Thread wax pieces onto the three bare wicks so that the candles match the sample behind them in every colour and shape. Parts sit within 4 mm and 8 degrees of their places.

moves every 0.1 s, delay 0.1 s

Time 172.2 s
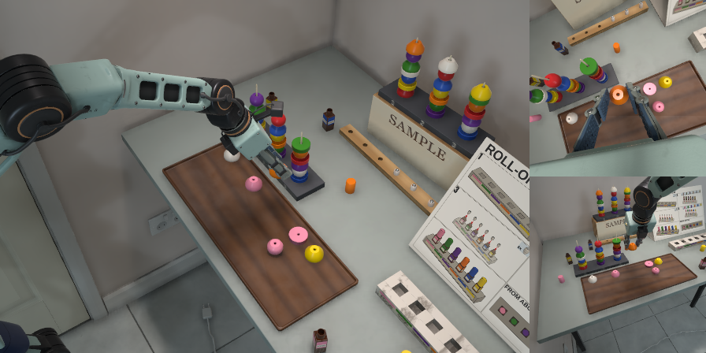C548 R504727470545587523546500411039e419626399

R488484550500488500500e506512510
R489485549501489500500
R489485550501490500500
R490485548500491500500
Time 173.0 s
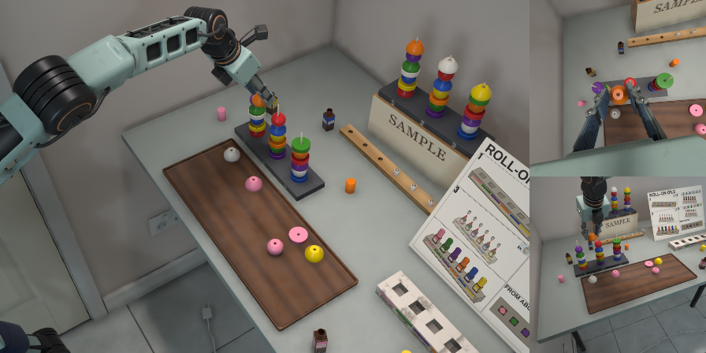C548 R495714511537587534567500426039e420638415

R495491532500499500500
R497492525
R498495519
R499496512
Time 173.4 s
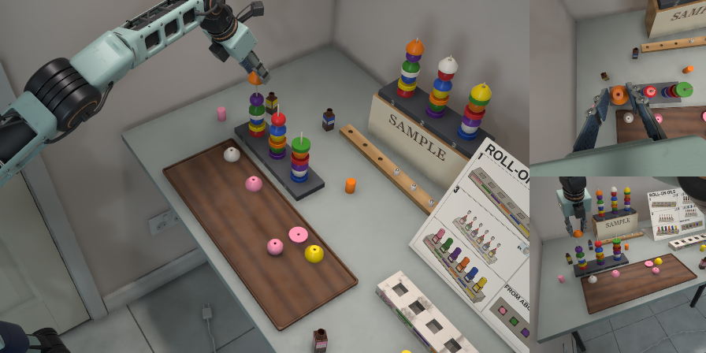C548 R493710524536587534568501427039e417649428

R499498507
R500498504501500499500
hold
hold
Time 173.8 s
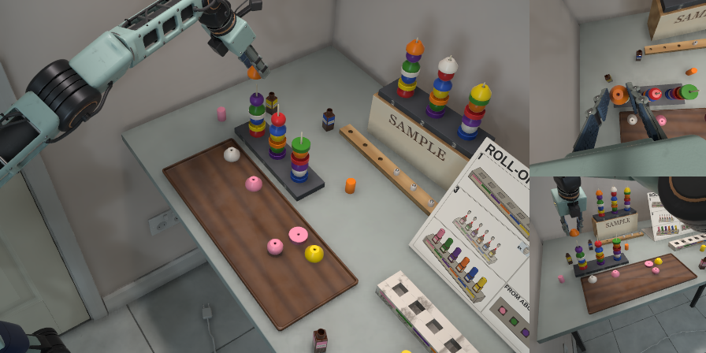C548 R493709527536587534568501427039e416653432

hold
hold
R500507500
R500513499
R500516499
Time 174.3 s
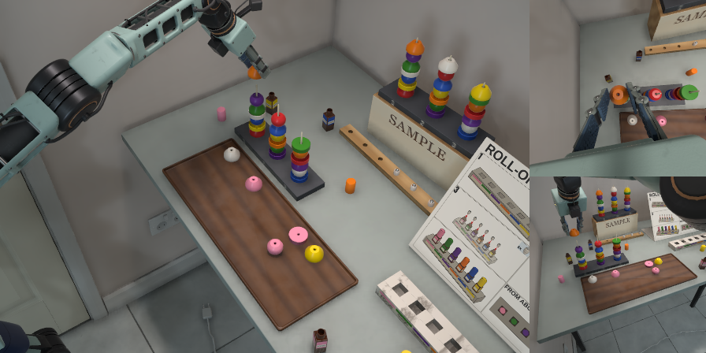C548 R493711527536586535568501427039e416653431

R501514500
R500512500
R500509500
R500509499
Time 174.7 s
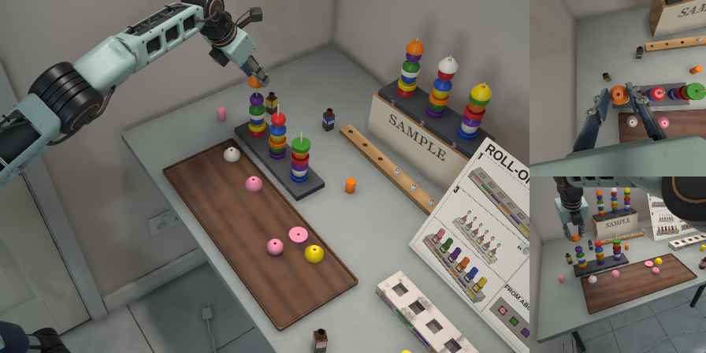C548 R493717527536586535568501427039e417654431

R499512500
R500514500
R500515500
R500513500
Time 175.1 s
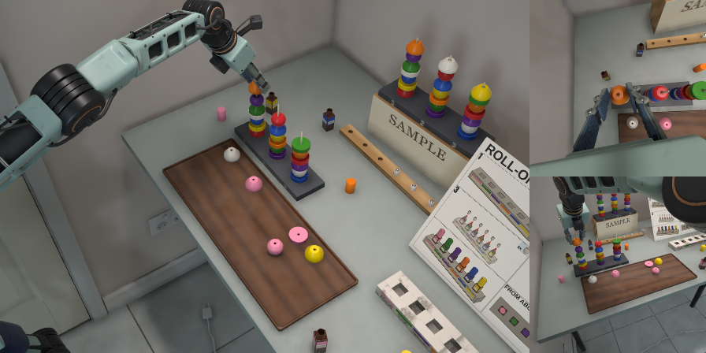C548 R493722527536586535568501427039e418654431

R500508500500500500511
R499504500
hold
hold
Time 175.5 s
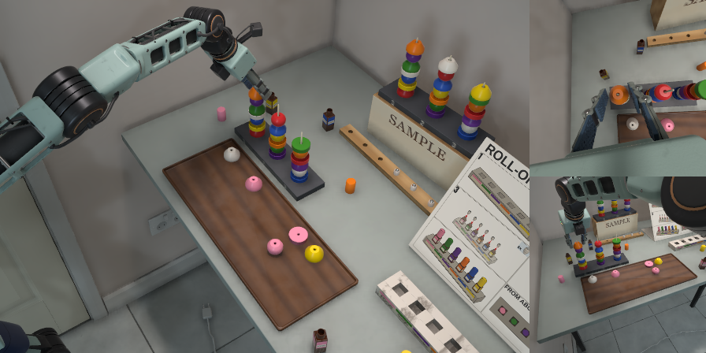C548 R493726527536586535568501427050e418656431

hold
hold
R500492500
R501483499499500500500
R500477499
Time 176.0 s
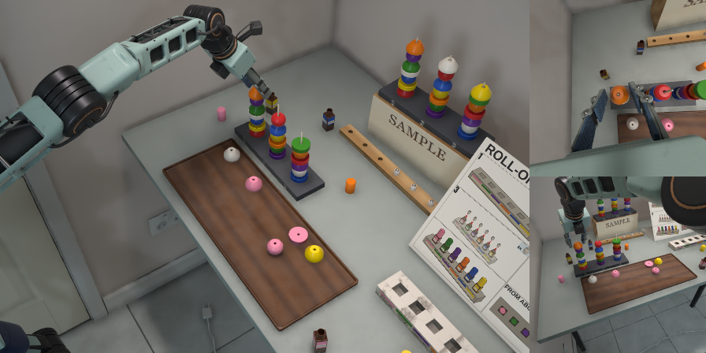C548 R493722527536587534568500427050e417655431

R498478498
R494485493e502482487
R490496486
R485512480
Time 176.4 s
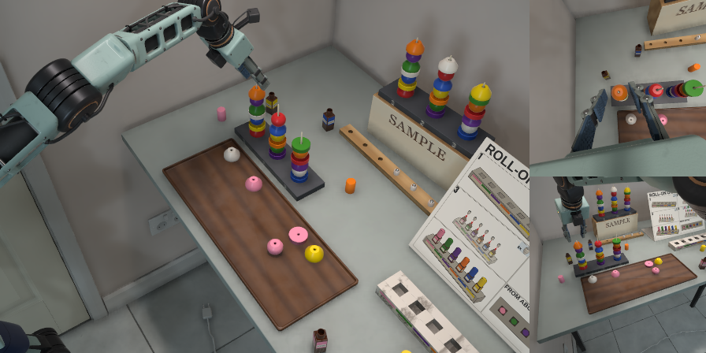C548 R491716525537587534568500427050e417650429

R480526476500499500500
R480536476
R483541479500499501500
R486543484
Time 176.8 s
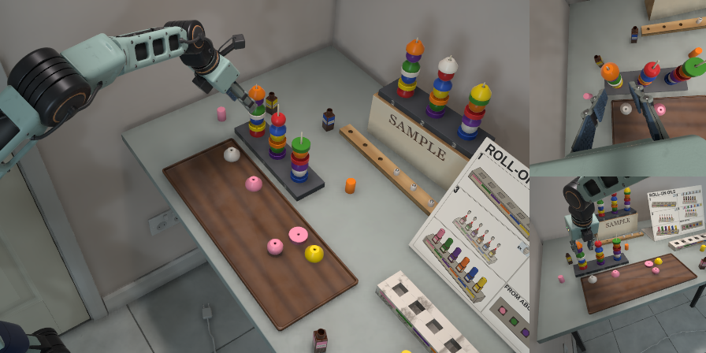C548 R483728515537586534569500427050e417638419

R489540487
R491535490
R494528493
R495521495
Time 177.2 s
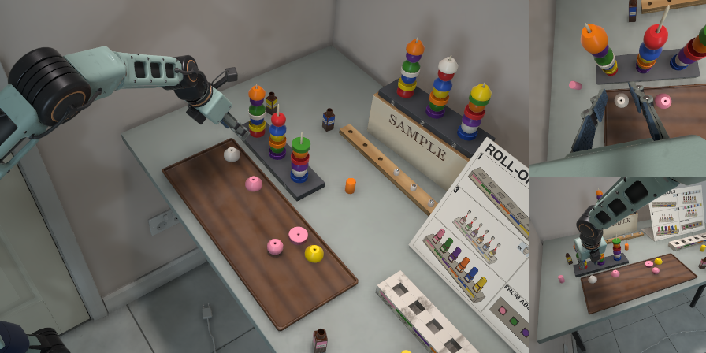C548 R479745510536587535569500428050e417638420

R497514496500499500500
R498509497
R500506498
R499503499
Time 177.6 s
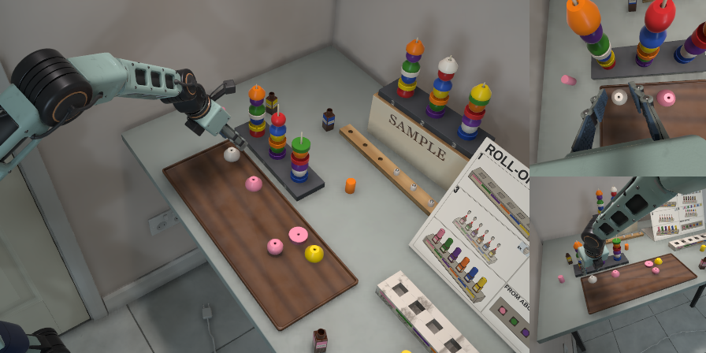C548 R478750508536586535570500428050e417640421

hold
hold
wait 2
R498504502
R497509503
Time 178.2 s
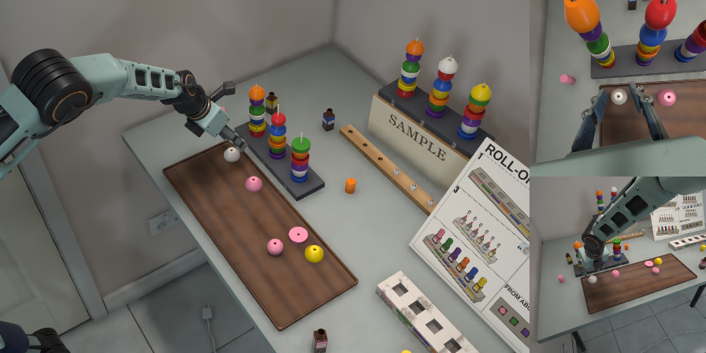C548 R478751508536587535570500428050e417640421

R498514502
R499517501
R500516500
R500514500
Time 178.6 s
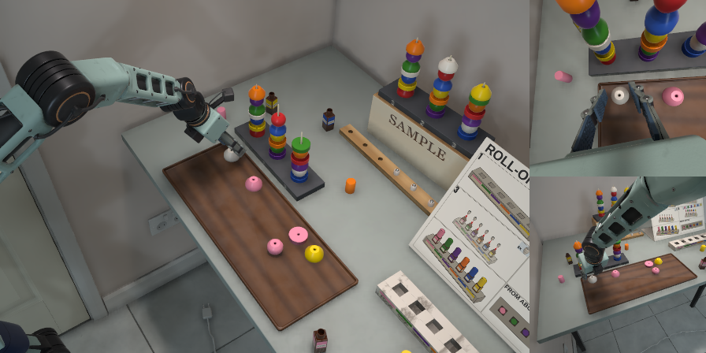C548 R477758509536587535570500428050e417643424

R500509500
R500505500
R500503499
hold
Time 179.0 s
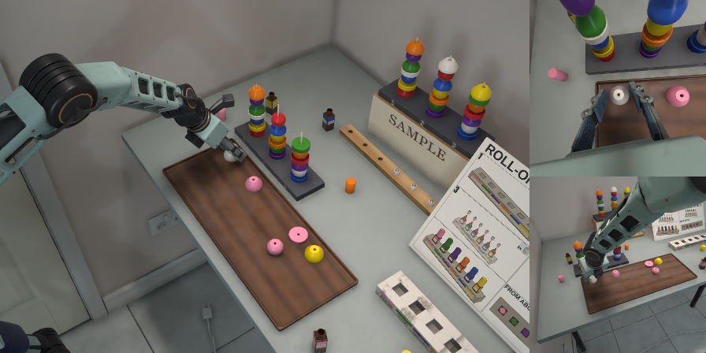C548 R477761509536587535570500428050e417645426

R500500500
R500499500499500500487
R500500500
hold
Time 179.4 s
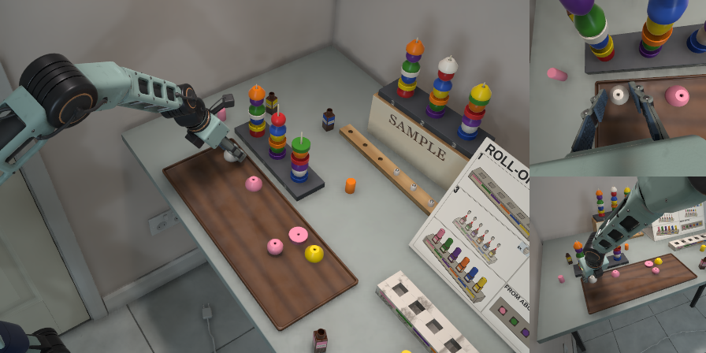C548 R477761509536587534570500428048e417646426

hold
R500498500
R500491500e502496494
R500480500
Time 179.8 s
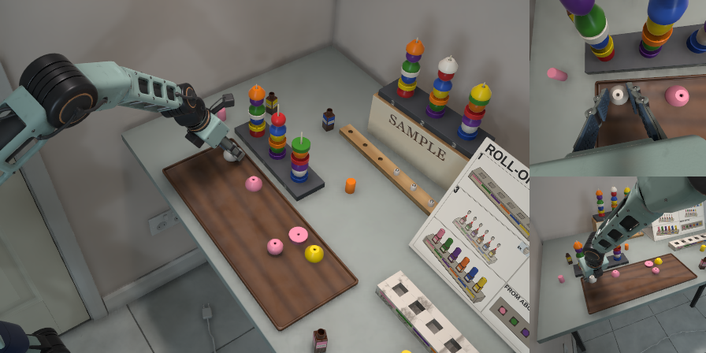C548 R477761509536587534570499428039e417646426

R503465500
R507454501501501500500
R513450500500502500500
R518451499500503500500
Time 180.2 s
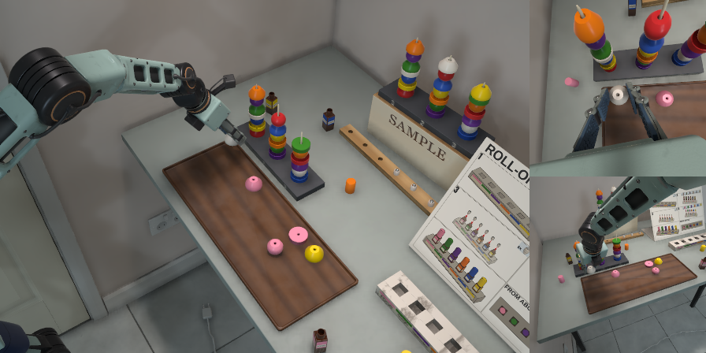C548 R479744509537586534569500427039e417639420

R522452499500504500500
R526454498500505500500
R529457499500504501500
R532461499500504500500
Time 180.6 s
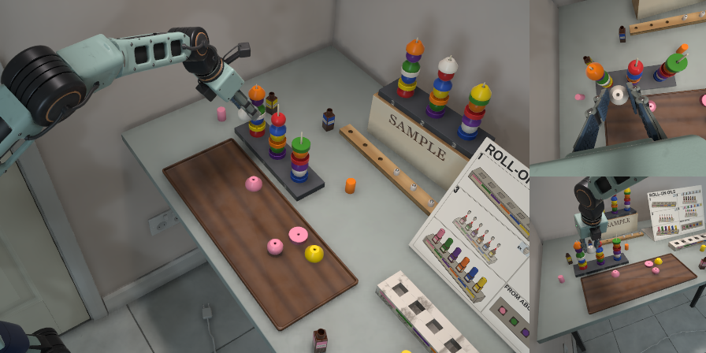C548 R489723508538587532564500423039e417635416

R531470499500503500500
R526478500
R522486499500501499500
R517491500
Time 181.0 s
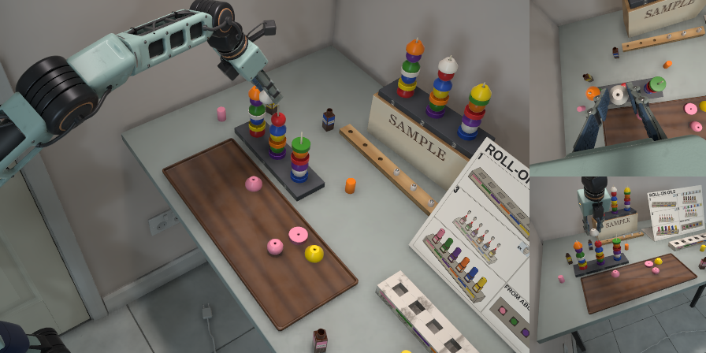C548 R502711507538587531562500421039e420640417

R511494501
R507497501
R504498500
R502499500
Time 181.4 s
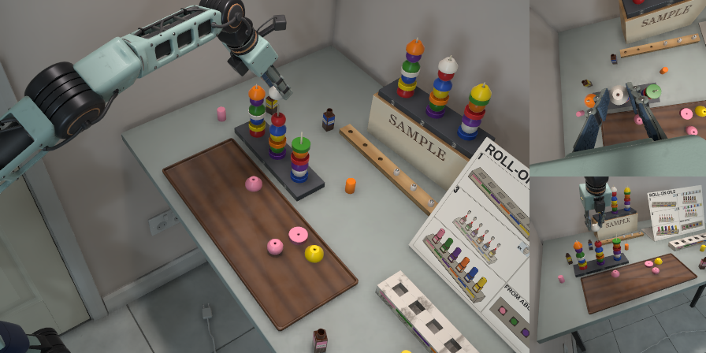C548 R506708507539587530561500421039e421645419

hold
hold
hold
R500506500
R501513499
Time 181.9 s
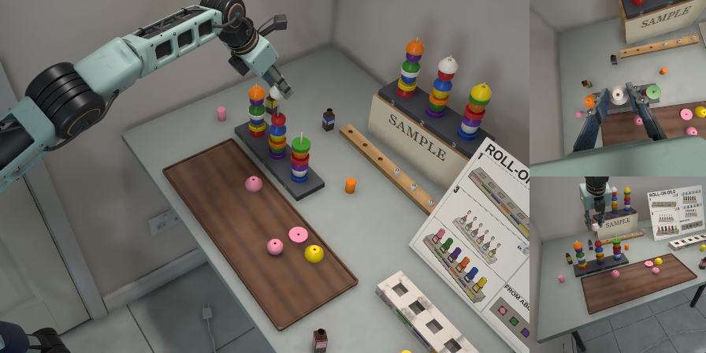C548 R506708507539587530561500421039e421645419

R501516499
R501515499e505505497
R500511499
R500509500
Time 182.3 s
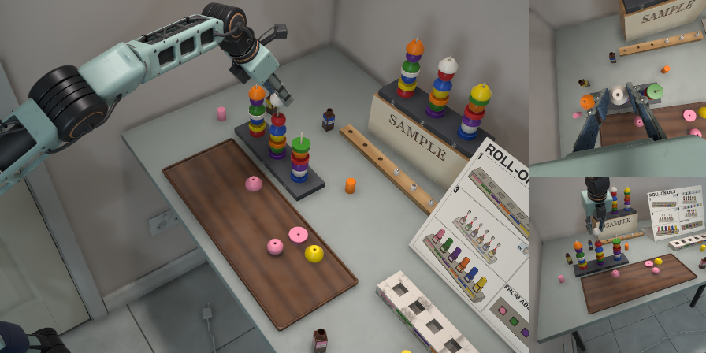C548 R506715507540587530561500421039e423647419

R499509500
R500512500
R501516500
R500516500
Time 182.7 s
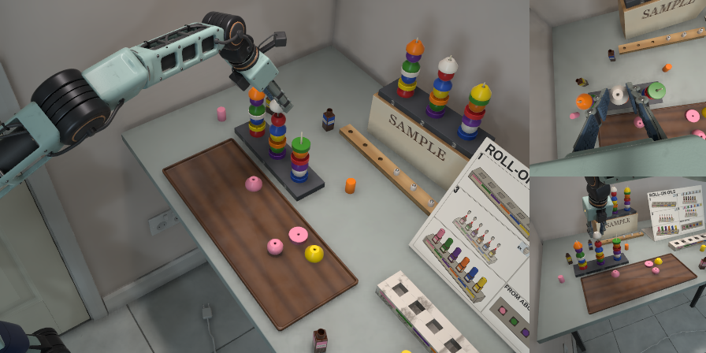C548 R506719507539587530561500421039e423648418

R500513500
R500508500500500500511
R500503500
hold
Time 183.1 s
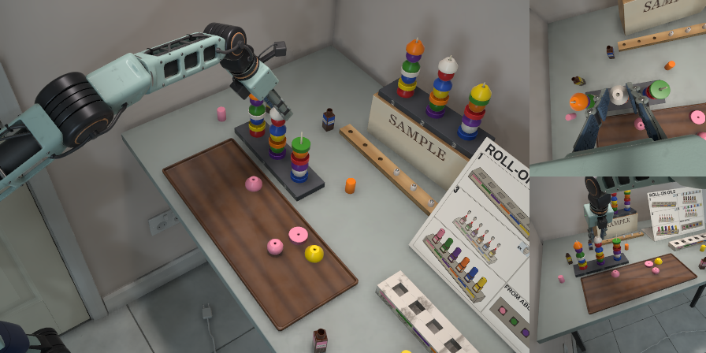C548 R506724507540587530561500421040e424649419

hold
hold
hold
R500491501
R501482500
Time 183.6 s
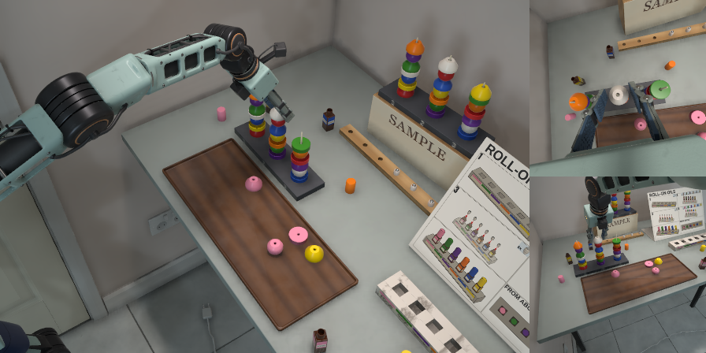C548 R506725507540587530561500421050e424649419

R500476494
R499477485500501500500
R501485471500503501500
R503495459500505501500
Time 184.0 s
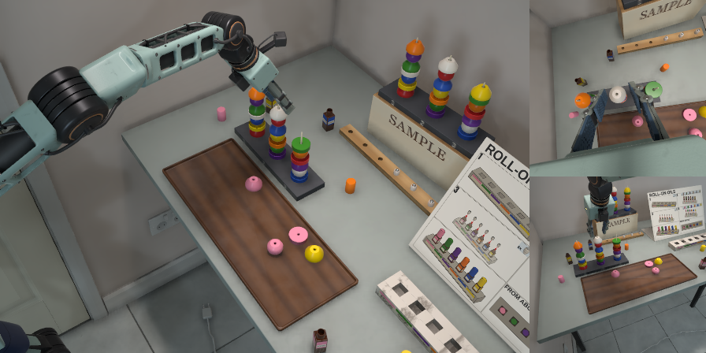C548 R506716504540587530561500421050e423643416

R507507453500508500500
R510516451500511500500e500484476
R513523452500514501500
R514526452500516501500
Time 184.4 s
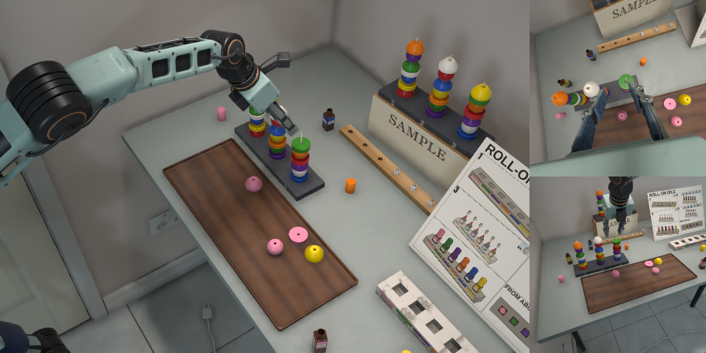C548 R509718485543586526551500414050e422633404

R514527454499516500500
R514527454499516500500
R514528454500516500500
R513528454500515500500
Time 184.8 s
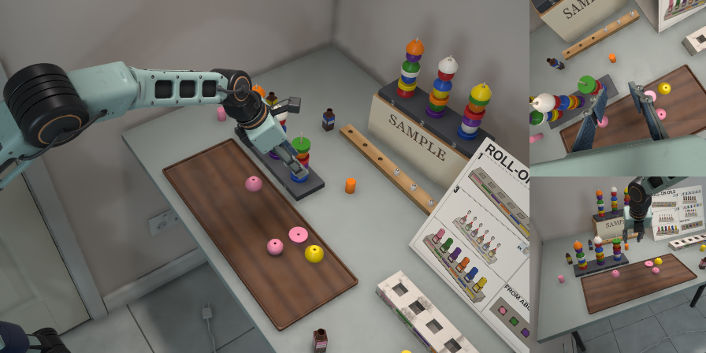C548 R515729464548587515529500404050e422632401

R513528456499513500500
R512528458499510500500e509509495
R510525464500507500500e509508492
R509521469500504500500e508508492
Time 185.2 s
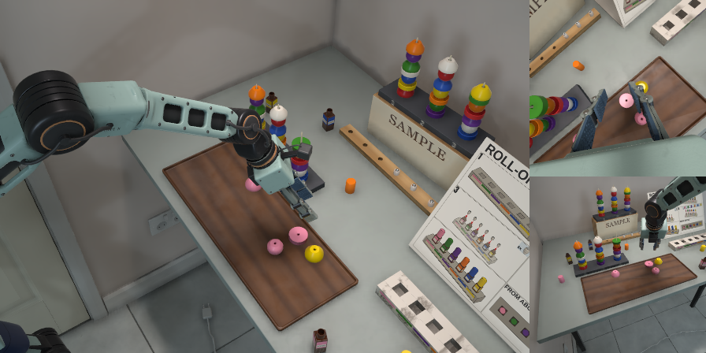C548 R521742445549587505510500400050e425635400

R506516478e506507494
R505511484e505505495
R503506490e504503496
R502504493
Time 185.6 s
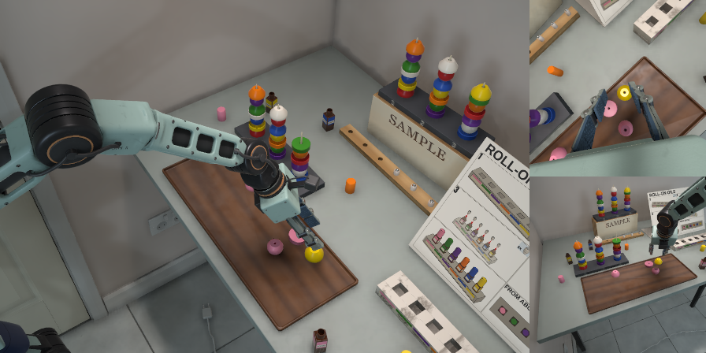C548 R524750434549587503506500400050e428638397

R501503497
hold
R500500500
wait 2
R501505500
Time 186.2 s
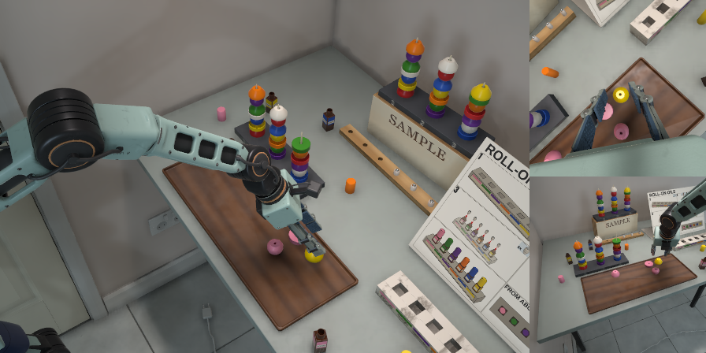C548 R525751432550587503506500400050e429638396

R502510500
R501515500
R501517500
R500517499
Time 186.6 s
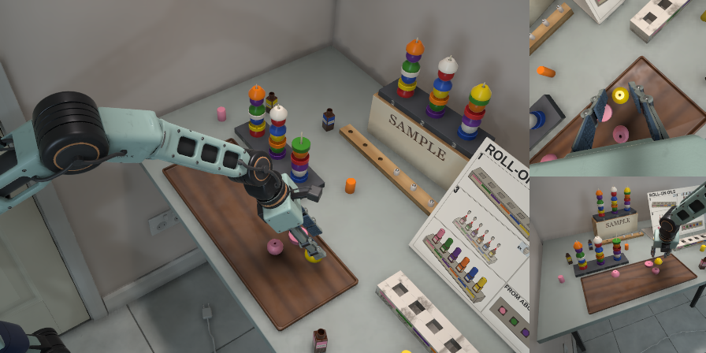C548 R525755432549587503506500400050e430641397

R500515499
R500509500
R500505500
R500502500
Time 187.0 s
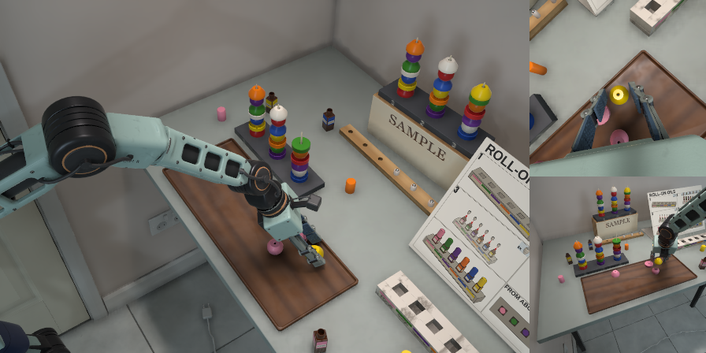C548 R526761432549587503506500400050e431644399

hold
hold
R500500500500500500487
hold
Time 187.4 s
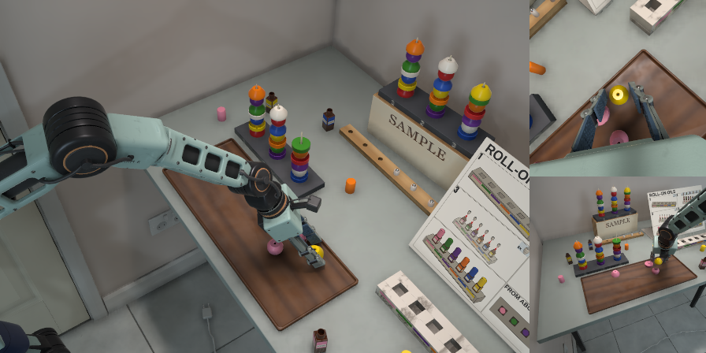C548 R526762432550587503506500400050e431645399

hold
hold
R500498500
R500492500
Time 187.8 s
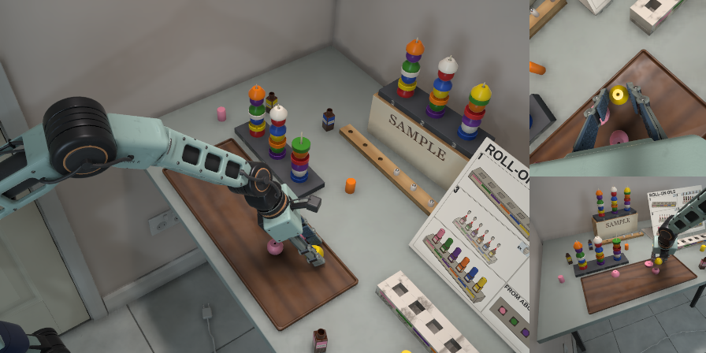C548 R526762432550587503506500400041e431645399

R500483501
R499473503
R499467508500499500500
R498464519500497500500
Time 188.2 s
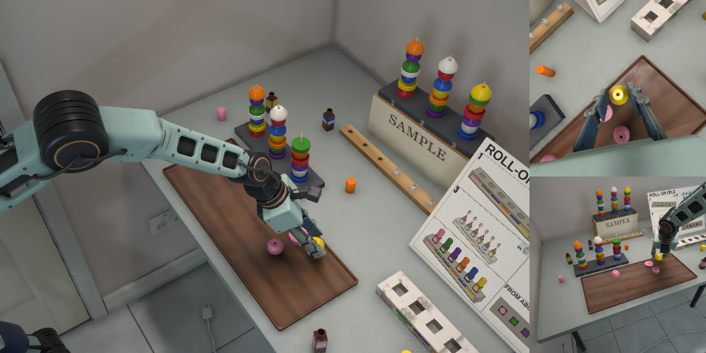C548 R525753433550587504507500400041e429640398

R498464529500494500500
R497466536499489500500e497493496
R496468540500486500500
R496471540500485500500
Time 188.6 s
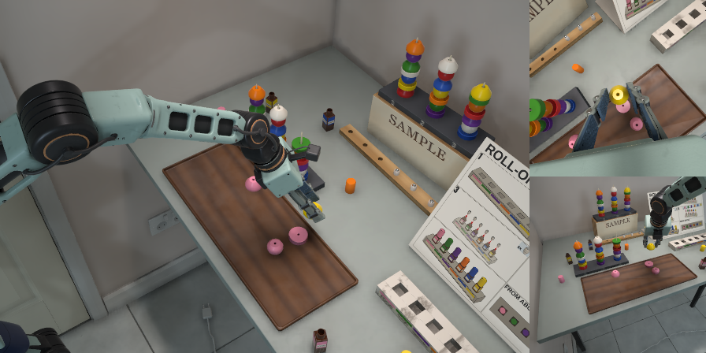C548 R524737447549587509519499402041e426635396

R496472542500484500500
R495473543501484500500
R495474543501485500500
R495476542501487500500
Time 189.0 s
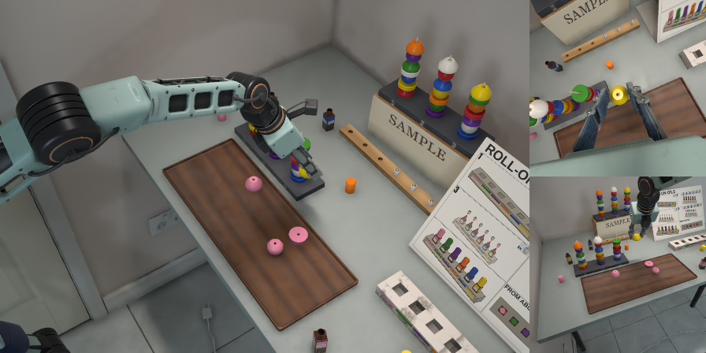C548 R522724465545587520542500409041e427635396

R496478540500490500500
R496482534500493500500
R497486527
R498490520
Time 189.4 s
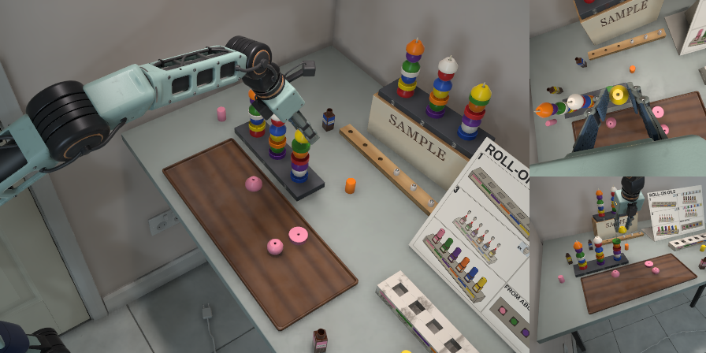C548 R520715481542587526554500416041e427640402

R499493514
R499495509500499499500
R500497506
R500498503501500500500
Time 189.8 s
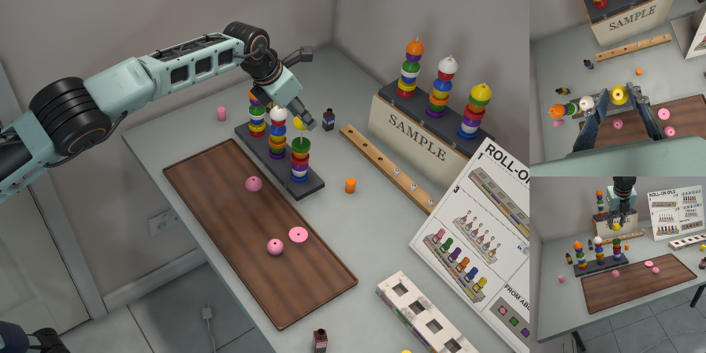C548 R519712487542587527555499416041e427642407

hold
hold
hold
hold
R501506500
